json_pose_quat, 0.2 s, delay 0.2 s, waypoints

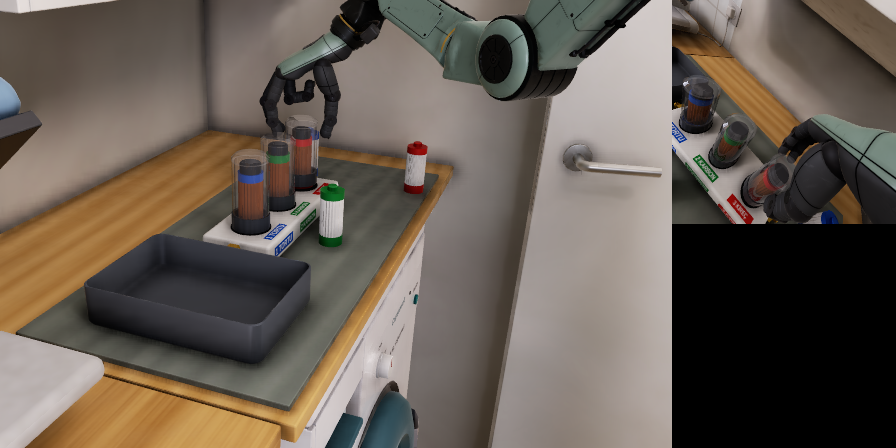R 742 -129 155, 0 1 -100, 82 57 0, 63, tips 19 15 149, 31 97 150, 8 97 150, -13 50 75. Camera -35 692 474, 59 -70 -41, -75 -66 4
{"arm": {"position": [0.742, -0.129, 0.155], "rotation": [0.001, -0.463, -0.886, -0.002], "gripper": 0.063, "thumb": [0.019, 0.015, 0.149], "index": [0.031, 0.097, 0.150], "middle": [0.008, 0.097, 0.150], "ring": [-0.013, 0.050, 0.075]}}

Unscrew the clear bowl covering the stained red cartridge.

{"arm": {"position": [0.741, -0.128, 0.154], "rotation": [0.000, -0.689, -0.725, -0.001], "gripper": 0.062, "thumb": [0.020, 0.015, 0.149], "index": [0.031, 0.098, 0.150], "ring": [-0.013, 0.049, 0.079]}}
